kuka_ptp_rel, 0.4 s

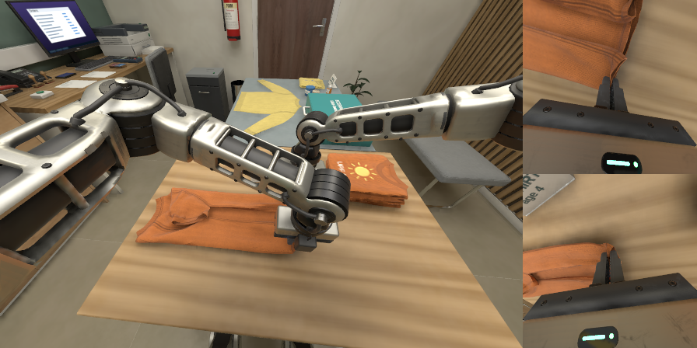R joints 97 29 -114 97 -77 66 68, 423 -88 49, -11 10 -99, -10 -99 -9, 4. L joints 91 -5 -106 105 -98 81 -74, 298 -75 47, 13 7 -99, -8 -99 -8, 4. Torso joints 377. Base. Head 0 46. Camera 121 0 451, 70 0 -72, 0 -100 0

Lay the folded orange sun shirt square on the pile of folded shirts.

R: PTP_REL {A1 3.65, A2 4.17, A3 -1.74, A4 3.01, A5 -0.79, A6 5.60, A7 -1.22}
R: GRIP(0.0)
L: PTP_REL {A1 -0.41, A2 -4.31, A3 3.34, A4 -4.66, A5 -0.18, A6 -1.96, A7 -0.35}
L: GRIP(0.1)
